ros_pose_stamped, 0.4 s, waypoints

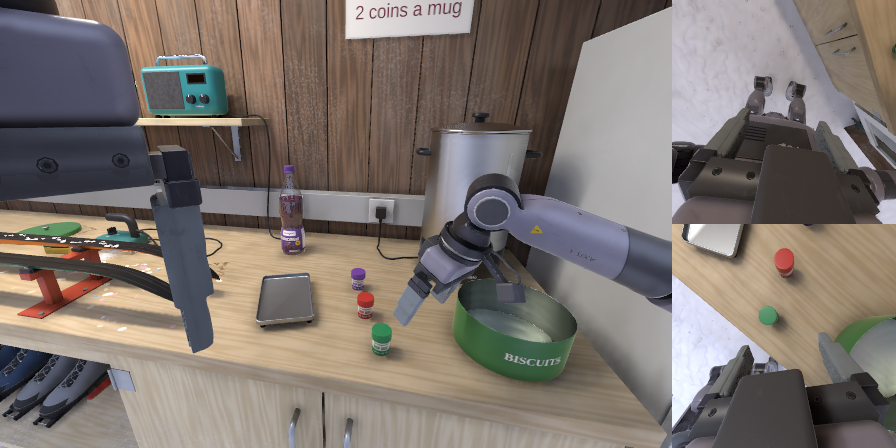R 397 -403 126, 36 7 -93, 8 -100 -4, 94. L 279 -8 325, 0 0 -100, 0 -100 0, 94. Camera 136 -52 420, 78 -52 -34, -56 -83 0
right_pose: {position: {x: 0.3965, y: -0.4034, z: 0.1262}, orientation: {x: -0.982, y: -0.036, z: -0.186, w: 0.027}}
right_gripper: {position: 0.0940}
left_pose: {position: {x: 0.2791, y: -0.0075, z: 0.3246}, orientation: {x: 1.000, y: 0.000, z: 0.000, w: 0.001}}
left_gripper: {position: 0.0940}

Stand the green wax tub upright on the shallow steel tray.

right_pose: {position: {x: 0.4186, y: -0.3720, z: 0.1148}, orientation: {x: -0.972, y: -0.079, z: -0.221, w: 0.020}}
left_pose: {position: {x: 0.2792, y: -0.0073, z: 0.3240}, orientation: {x: 1.000, y: 0.001, z: 0.000, w: 0.001}}
